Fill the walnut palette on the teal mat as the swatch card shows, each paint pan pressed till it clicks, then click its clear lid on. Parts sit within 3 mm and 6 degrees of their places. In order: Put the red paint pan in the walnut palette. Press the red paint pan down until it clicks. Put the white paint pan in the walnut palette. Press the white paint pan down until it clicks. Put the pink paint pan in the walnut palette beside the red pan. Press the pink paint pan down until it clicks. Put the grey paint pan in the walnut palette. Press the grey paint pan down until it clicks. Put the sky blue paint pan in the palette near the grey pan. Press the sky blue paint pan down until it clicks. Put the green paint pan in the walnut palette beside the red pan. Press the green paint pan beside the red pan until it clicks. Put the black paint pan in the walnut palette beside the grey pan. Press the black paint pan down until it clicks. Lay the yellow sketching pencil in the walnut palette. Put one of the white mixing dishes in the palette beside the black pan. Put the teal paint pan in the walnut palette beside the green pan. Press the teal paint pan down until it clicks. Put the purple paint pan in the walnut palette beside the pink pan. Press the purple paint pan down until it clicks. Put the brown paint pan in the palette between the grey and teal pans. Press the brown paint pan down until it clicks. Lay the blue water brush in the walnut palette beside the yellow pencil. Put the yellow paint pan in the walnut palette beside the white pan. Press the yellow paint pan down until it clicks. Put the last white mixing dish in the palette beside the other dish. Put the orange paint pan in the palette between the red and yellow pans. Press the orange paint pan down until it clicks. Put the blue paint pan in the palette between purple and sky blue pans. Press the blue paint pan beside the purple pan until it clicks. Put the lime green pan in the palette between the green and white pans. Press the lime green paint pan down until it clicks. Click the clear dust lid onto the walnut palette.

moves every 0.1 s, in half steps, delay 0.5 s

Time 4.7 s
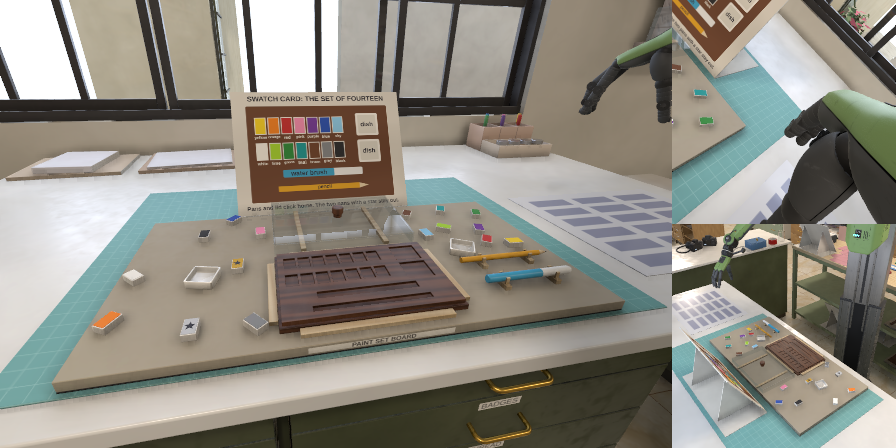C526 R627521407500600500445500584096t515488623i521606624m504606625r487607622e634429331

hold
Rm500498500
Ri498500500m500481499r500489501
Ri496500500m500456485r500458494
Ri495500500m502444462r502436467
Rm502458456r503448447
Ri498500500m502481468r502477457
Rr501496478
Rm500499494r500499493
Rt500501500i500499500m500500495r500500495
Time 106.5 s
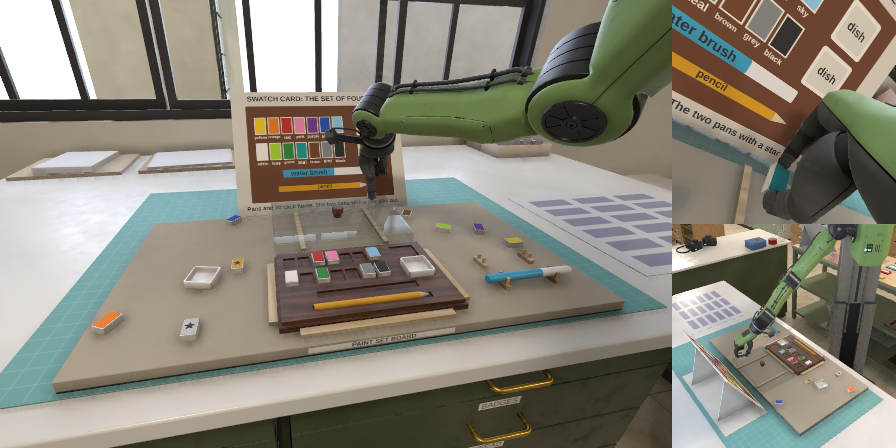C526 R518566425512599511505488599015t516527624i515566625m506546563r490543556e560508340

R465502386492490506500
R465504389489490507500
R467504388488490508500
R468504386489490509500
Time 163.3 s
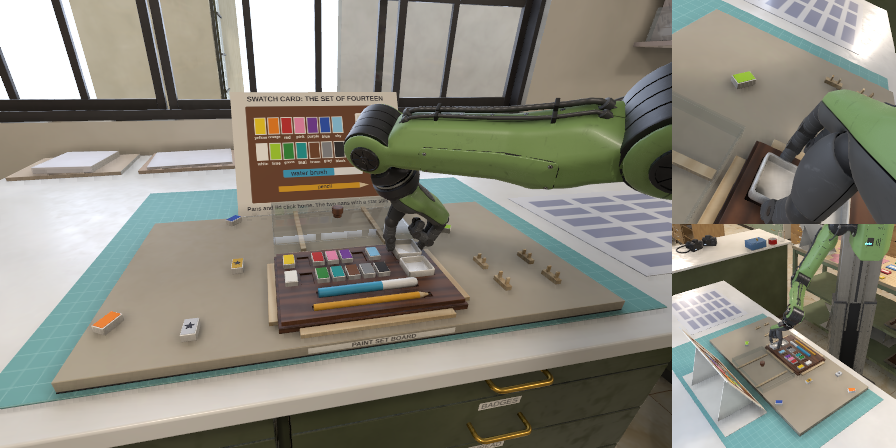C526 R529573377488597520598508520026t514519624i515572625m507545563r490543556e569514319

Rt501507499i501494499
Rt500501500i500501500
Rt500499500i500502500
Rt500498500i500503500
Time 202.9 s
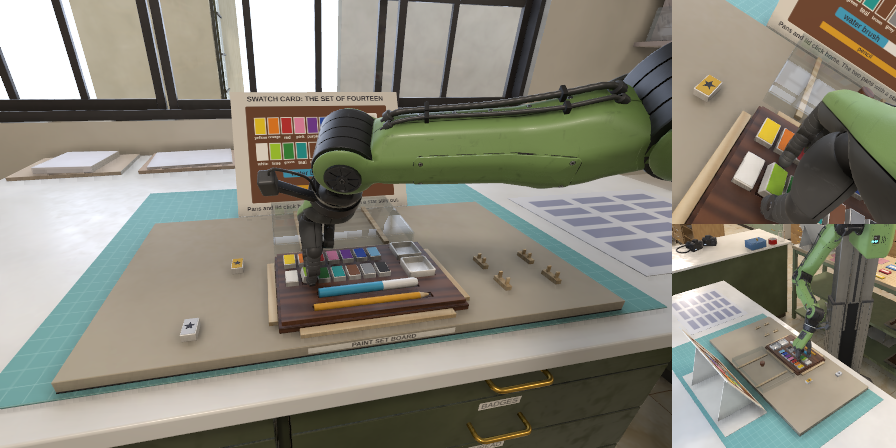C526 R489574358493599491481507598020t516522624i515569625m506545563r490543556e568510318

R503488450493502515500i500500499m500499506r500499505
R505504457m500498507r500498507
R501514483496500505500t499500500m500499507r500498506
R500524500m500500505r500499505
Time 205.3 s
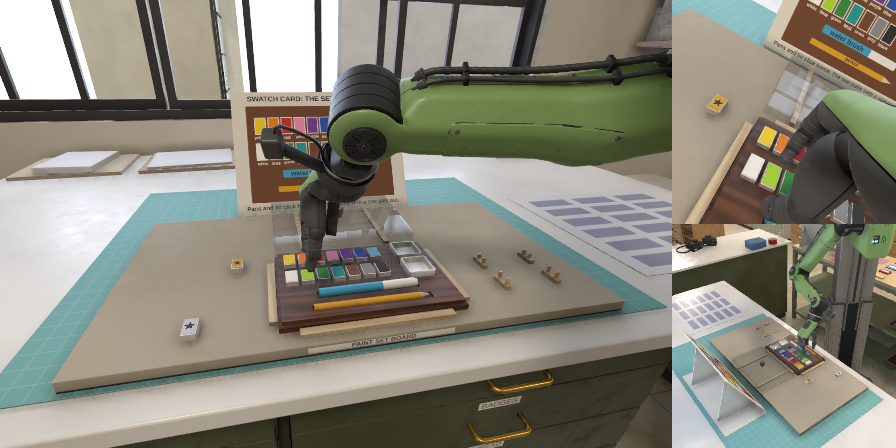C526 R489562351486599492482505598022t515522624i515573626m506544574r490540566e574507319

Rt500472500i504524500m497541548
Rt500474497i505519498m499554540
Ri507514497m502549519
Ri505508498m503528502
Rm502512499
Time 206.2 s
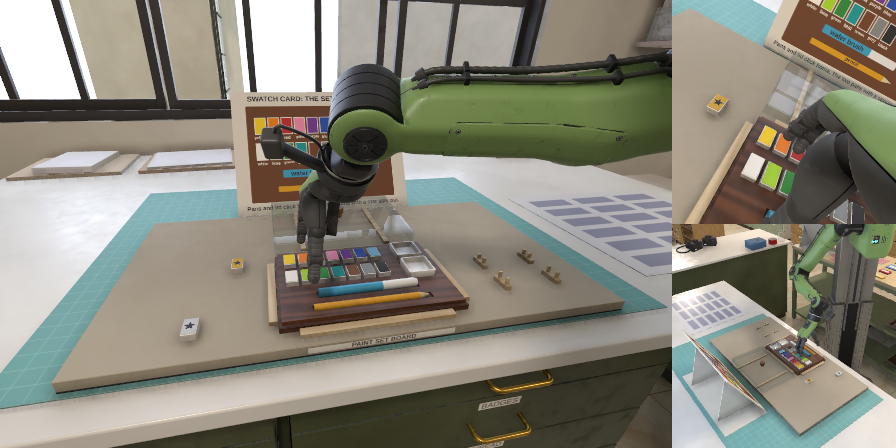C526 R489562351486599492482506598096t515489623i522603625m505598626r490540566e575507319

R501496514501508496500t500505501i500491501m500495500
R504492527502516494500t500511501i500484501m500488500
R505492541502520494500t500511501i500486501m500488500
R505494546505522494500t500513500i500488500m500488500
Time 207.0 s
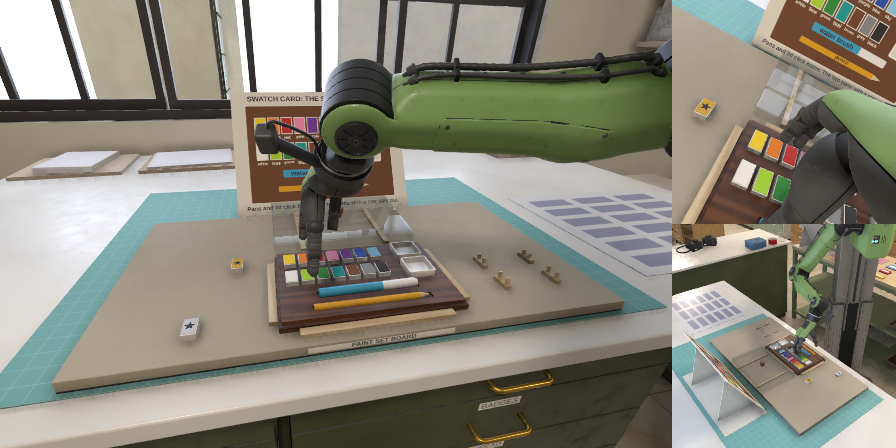C526 R490561355488599494489505599085t515496624i524593625m506598625r490540566e573507321

R511500564506518492500t500509500i500495500m500495500
R511500564507518495500t500502500m500495500
R512500566507518495500t500503500
R512498566507518495500t501506499i500496499m500495499
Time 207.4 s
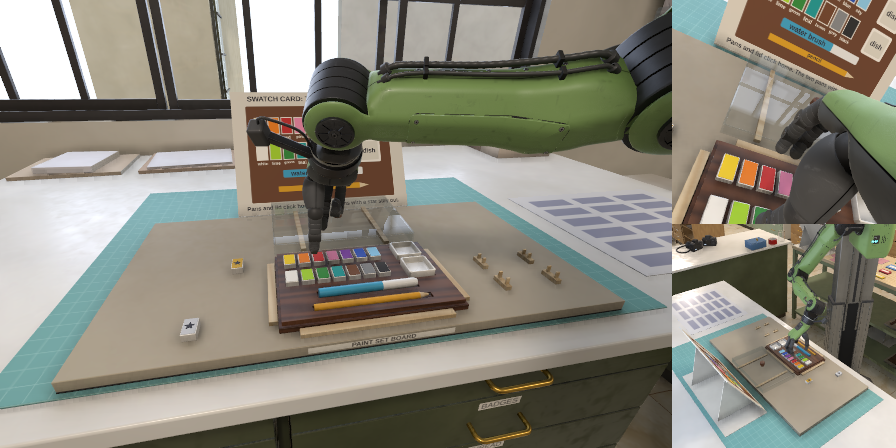C526 R491561366492600498504502600057t515510624i524580625m506583625r490540566e568506325

R512498566505518494500t500502500i500499500m500499500
R514498564504520495500
R515500563504520495500
R515500563503522497500
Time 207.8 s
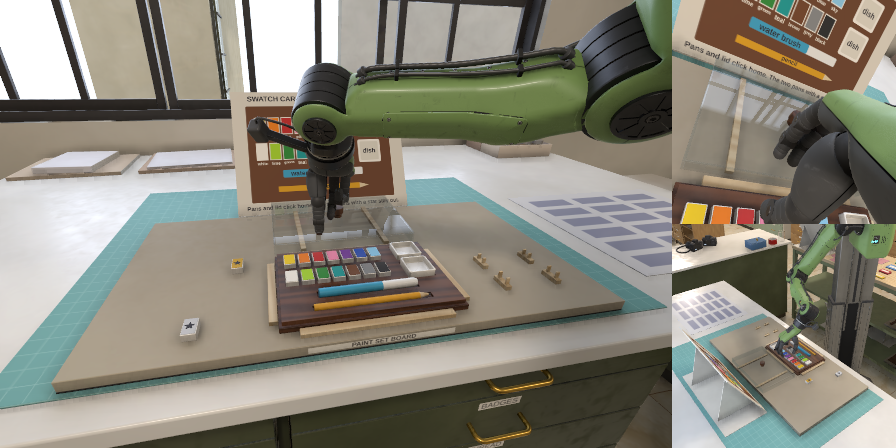C526 R493562379496600503518498598040t515519624i524573626m506575625r490540566e562505329

R516504558501522498500
R514506551500522500500
R512512539497520500500
R509516529497518500500
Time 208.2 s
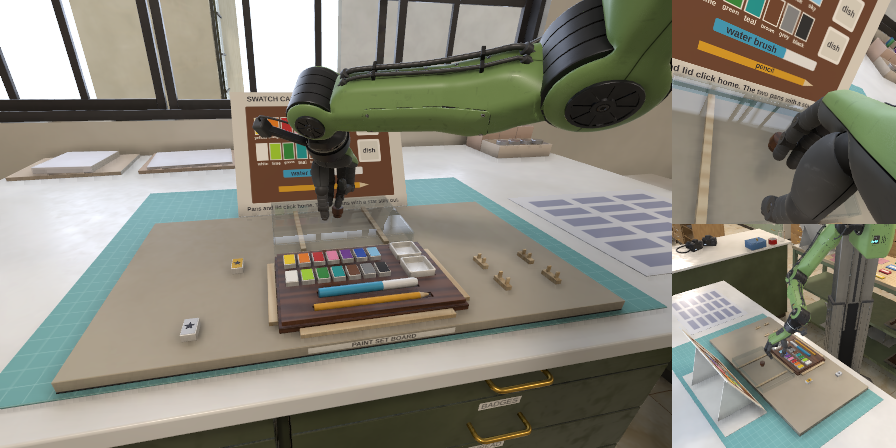C526 R496562393500600506531494595036t515522624i524572625m506572625r490540566e556503333

R506520518496516502500
R504524511496514502500
R502524504496512502500
R502520501496510502500
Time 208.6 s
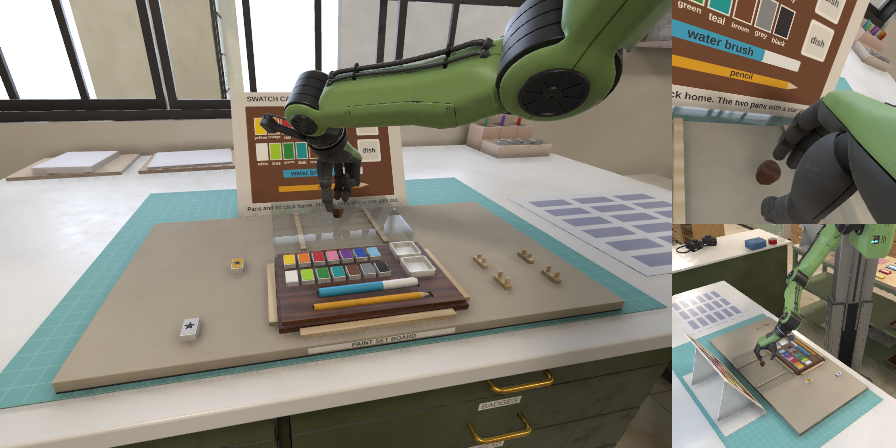C526 R499563404502600505545494589036t515521624i524572626m506573625r490540566e548501337

R500510500
hold
hold
hold
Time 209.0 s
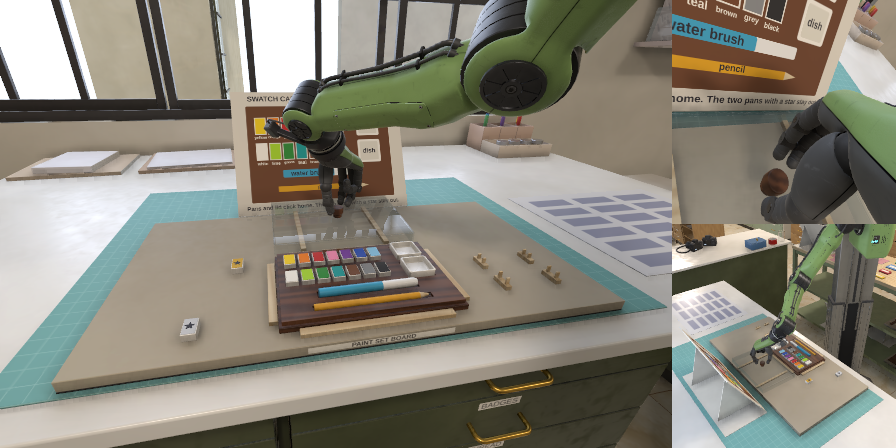C526 R500568408501600501555498584036t515521624i524572626m506573625r490540566e540500338

hold
Rt500504500i500495500m500496500
Rt500512500i500488500m500488500
Ri500488500m500488500
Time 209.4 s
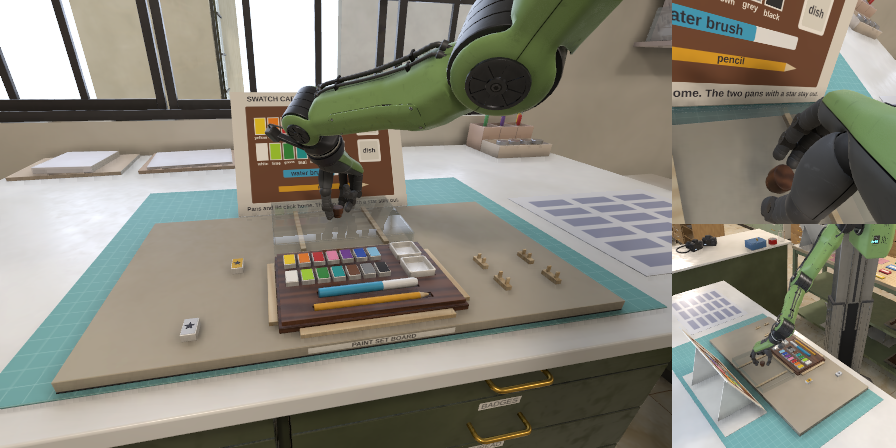C526 R499570408500600500557500582036t515521624i524572626m506573625r490540566e537500337

Rt500501500i500498500m500499500
Rt500504498i499498499m500500499r500501499
Rt501509497i499497498m500498498r500500497
R500498500
R500478497504500498500t501507499i500496499m500497499r500500497
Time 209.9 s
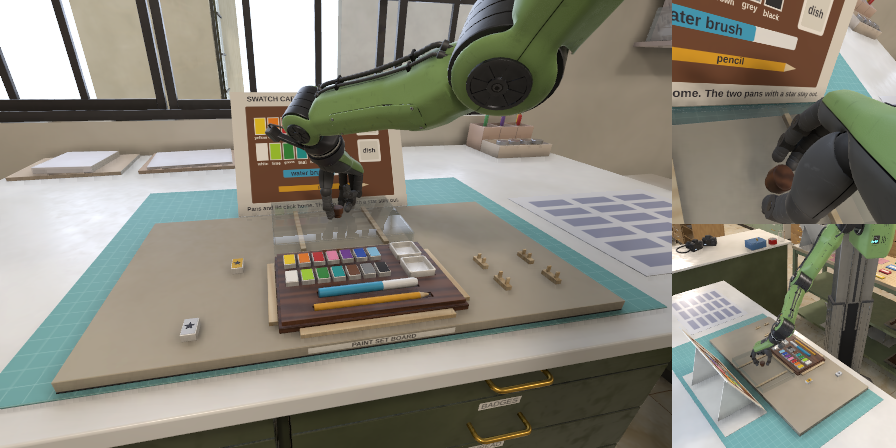C526 R500570408500600500557500582028t515525624i524568626m506568626r490540566e537500337

R501458490507500498500r500500497
R503444469510500495500t501507498i499495499m500497499
R508446441508502494500r500500497
R513460417t500508498m500496499
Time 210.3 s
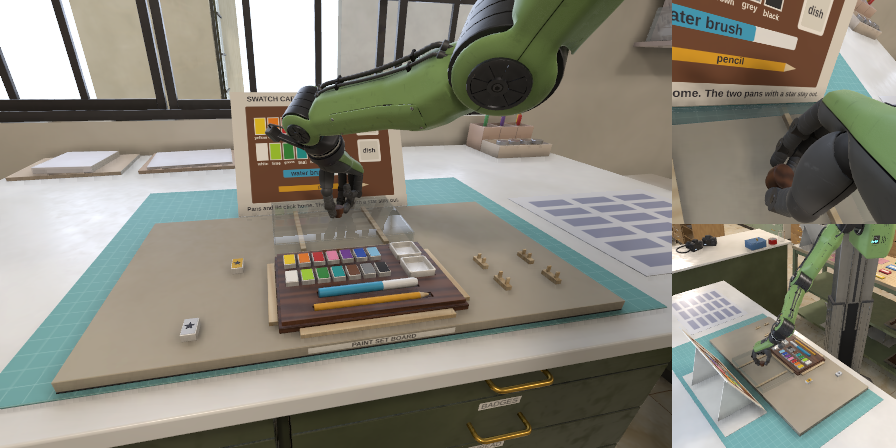C526 R500570408500600500557500582018t515530624i523563625m506563625r490540564e537500337

R515476405501500496500t500509498i499494499r500501497
R517488399i499494498
R517492399497500500500
R519492398496500502500r500501499
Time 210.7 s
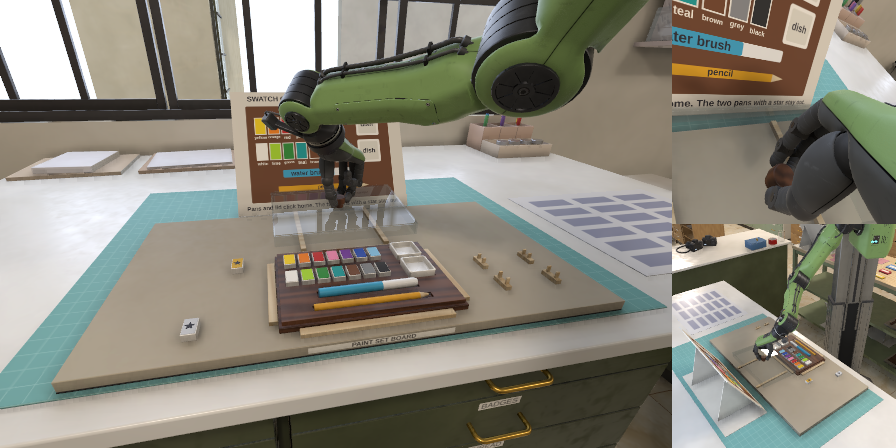C526 R500562404503600505557495582018t515531624i524563625m506563625r490540560e543500337

R520490399495500503500
R523488399495502503500
R523486404495502503500t502509498r499501499
R513492438495500503500
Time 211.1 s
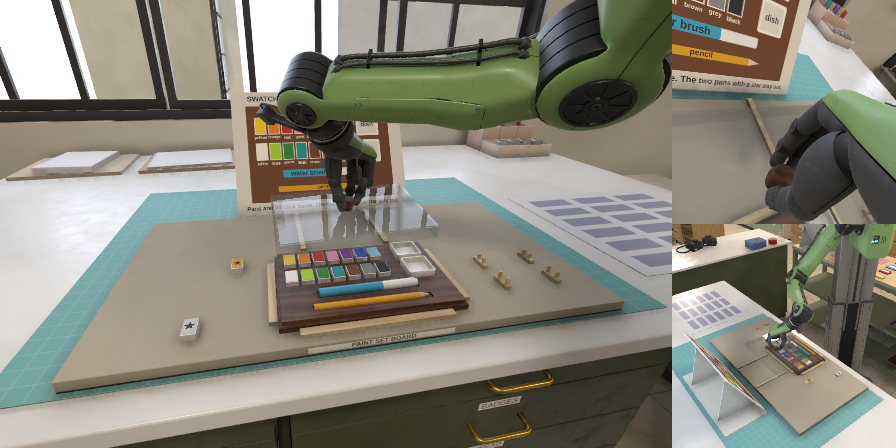C526 R504557385505600506557492582017t514531624i523562625m507563625r490541557e555503334

R504498474
hold
hold
hold
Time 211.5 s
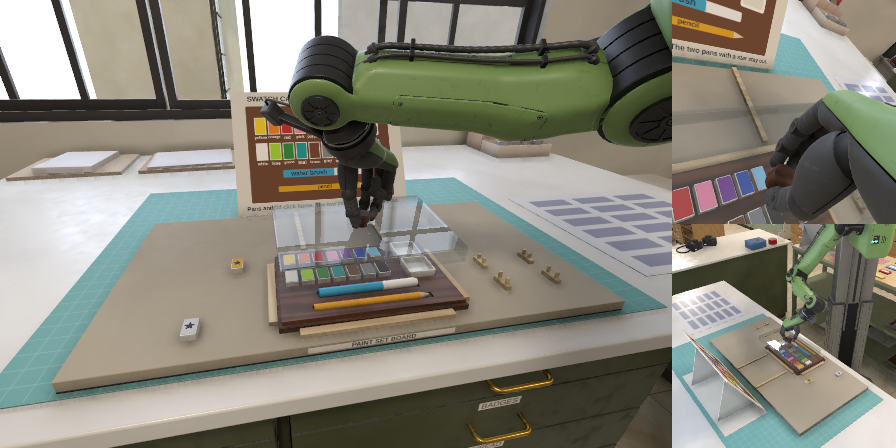C526 R509555365502600504558496582017t514530624i523562625m507563625r490542556e565505328

R500498497
hold
R498498496
R500498497
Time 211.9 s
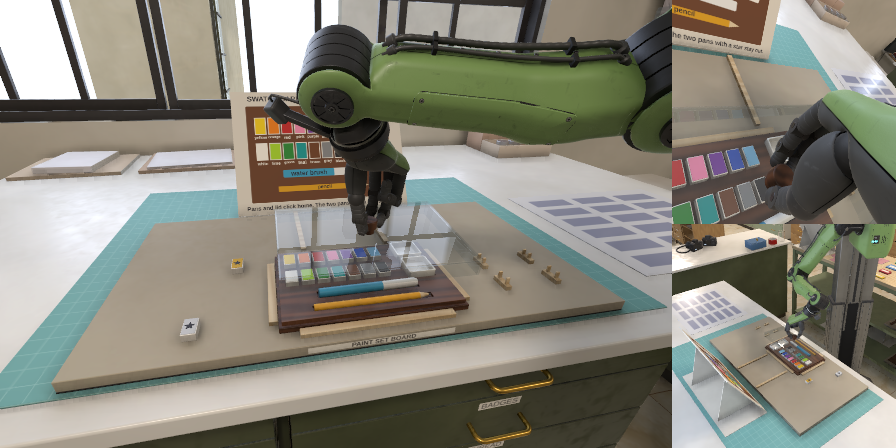C526 R510554360501600502558498582017t515530624i523562625m507563625r489543556e568506325

hold
hold
R498502499e499508502
R498516499e499520502
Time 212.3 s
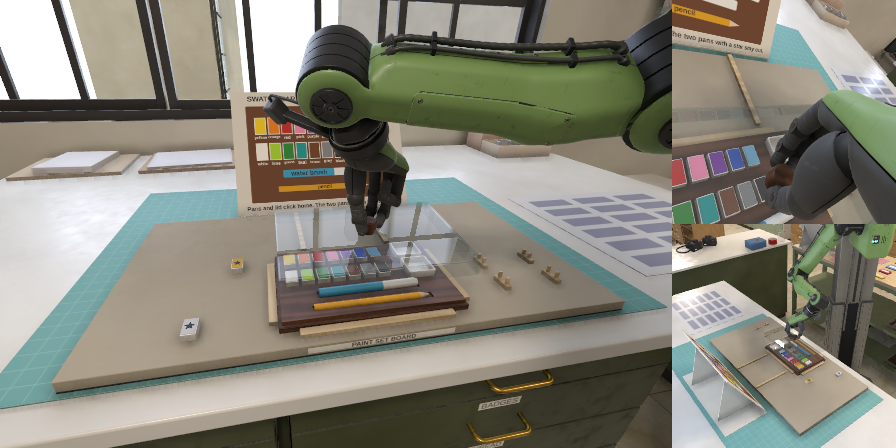C526 R510554359501600502558498582017t515530624i523562625m507563625r489543556e568506325

R498530499e499534502
R500536500e500538500
R500530500e500532500
Re500518500
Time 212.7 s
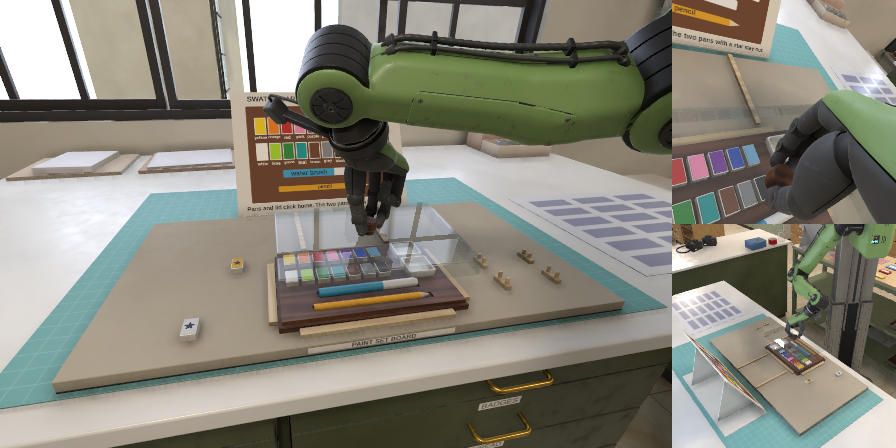C526 R510554359501600502558498582017t515530624i523562625m507563625r489543556e568506325

R500502497
hold
hold
hold
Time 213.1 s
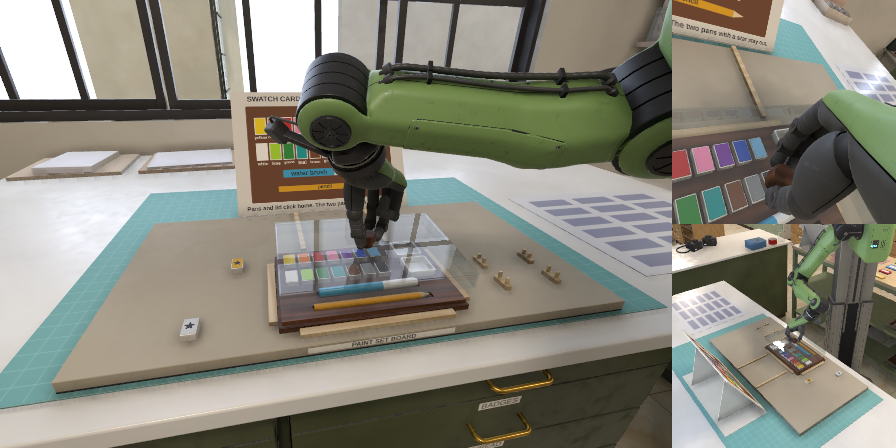C526 R510560359501600502558498582017t515530624i523562625m507563625r489543556e568511325

R498514499499498502500
R497526500496498502500
R498526499
R498518499499500502500
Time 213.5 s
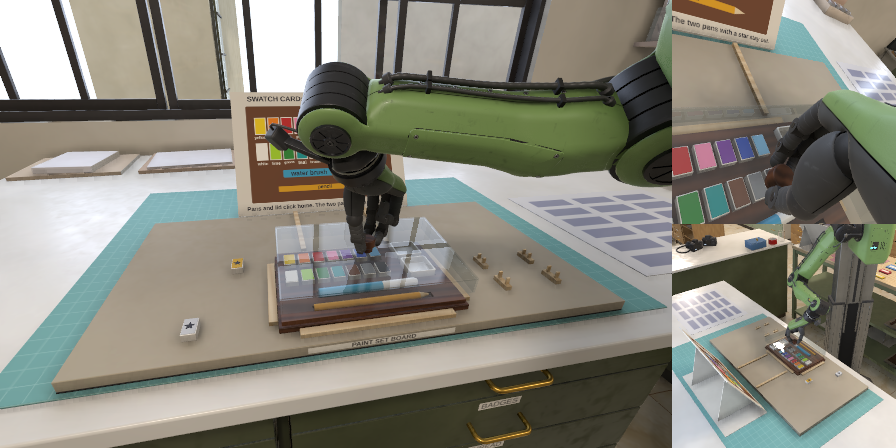C526 R510561359501600502558498582017t515530624i523562625m507563625r489543556e568513325

R500510500
R498506499
R494502498499500502500
R488502498
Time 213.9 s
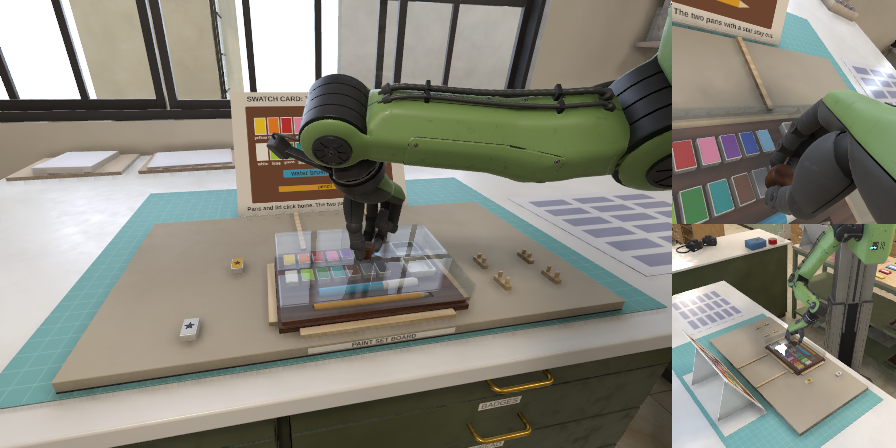C526 R510565359500600500557500582017t515530624i523562625m507563625r489543556e568514324

R492502501
R497500503
R499502507i500495499m499495498
R499504510
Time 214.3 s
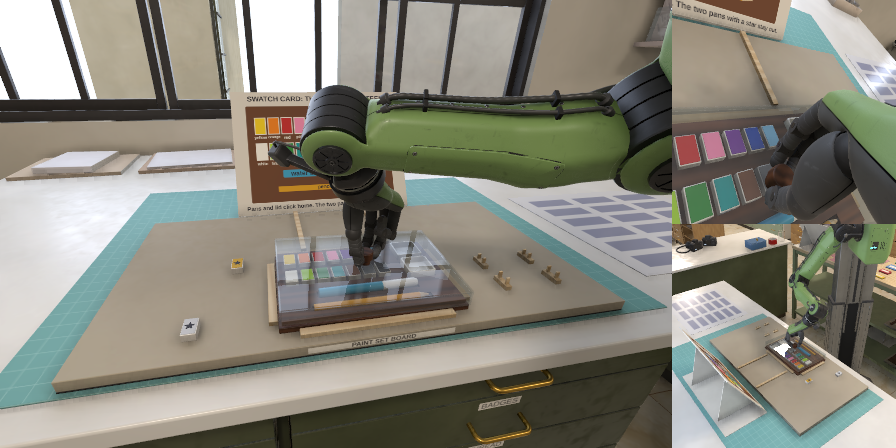C526 R509567359499600499557501582017t515530624i523562625m507563625r489543556e568514323

R499504504
R501502498
R501502496
hold
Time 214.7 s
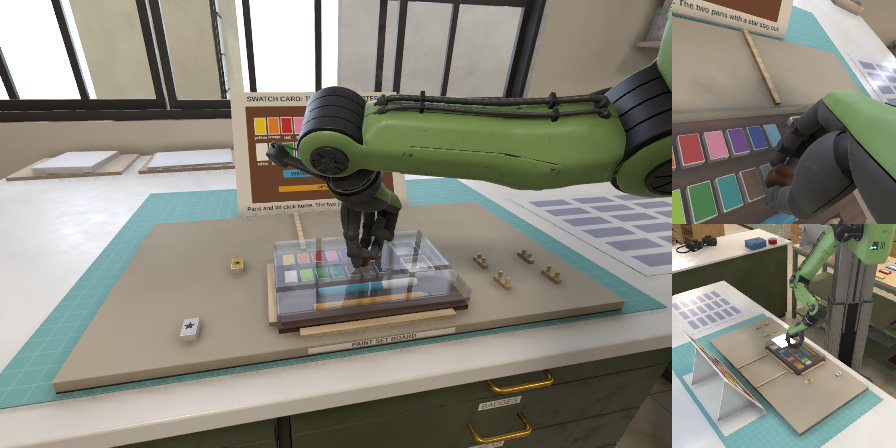C526 R509568359499600499557501582017t515530624i523562625m506563625r489543556e567515323

hold
hold
R501508498
R501514498
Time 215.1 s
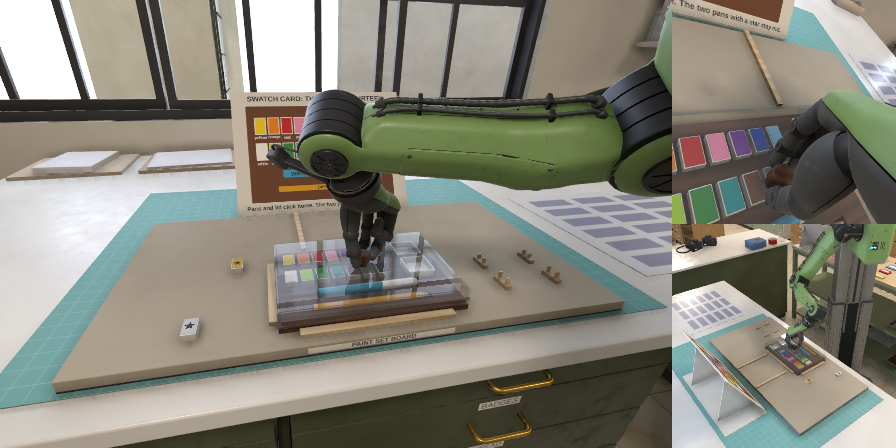C526 R509568360499600499557501582017t515530624i524562625m506562625r489543556e567515323

R503520500499500502500
R504524501
R504522501
R503518500
R501508498
R500494497500500497500
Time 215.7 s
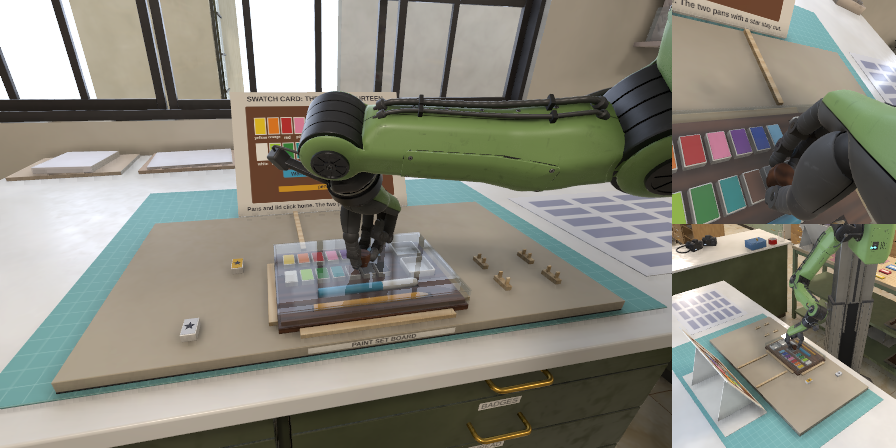C526 R509569360499600499557502582016t515531624i524562625m506562624r489543556e567515322

R500488497
R500484497
R500486497501500498500
hold
